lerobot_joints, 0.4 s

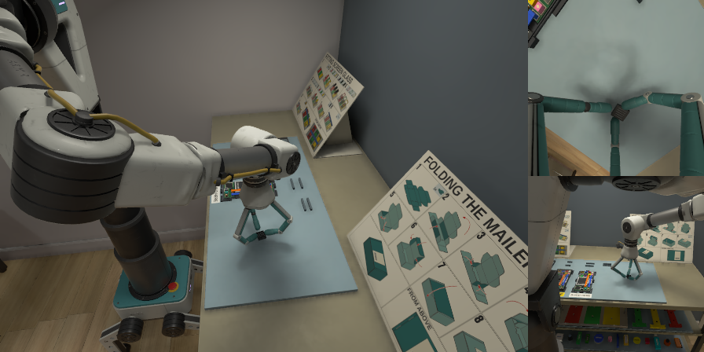R joints 71 55 -101 96 -105 65 -59, 455 -251 14, 0 0 -100, 26 -97 0, 21, tips 0 -14 166, 16 8 167, -16 7 167. Torso joints 522. Base. Camera 432 -774 633, 6 79 -61, 99 -11 -4
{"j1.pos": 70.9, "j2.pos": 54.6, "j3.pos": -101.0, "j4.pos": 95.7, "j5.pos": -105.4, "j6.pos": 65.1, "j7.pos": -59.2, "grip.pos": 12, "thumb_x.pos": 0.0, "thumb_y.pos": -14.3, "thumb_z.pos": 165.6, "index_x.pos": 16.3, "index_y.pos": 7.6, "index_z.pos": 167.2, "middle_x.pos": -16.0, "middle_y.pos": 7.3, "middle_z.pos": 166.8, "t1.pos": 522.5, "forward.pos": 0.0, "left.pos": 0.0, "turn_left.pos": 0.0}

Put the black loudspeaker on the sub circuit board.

{"j1.pos": 70.5, "j2.pos": 44.5, "j3.pos": -101.5, "j4.pos": 101.7, "j5.pos": -110.4, "j6.pos": 69.0, "j7.pos": -36.3, "grip.pos": 3, "thumb_x.pos": 0.0, "thumb_y.pos": -14.3, "thumb_z.pos": 165.6, "index_x.pos": 12.5, "index_y.pos": 7.5, "index_z.pos": 165.6, "middle_x.pos": -11.6, "middle_y.pos": 6.5, "middle_z.pos": 165.0, "t1.pos": 522.1, "forward.pos": -0.1, "left.pos": 0.1, "turn_left.pos": 0.0}
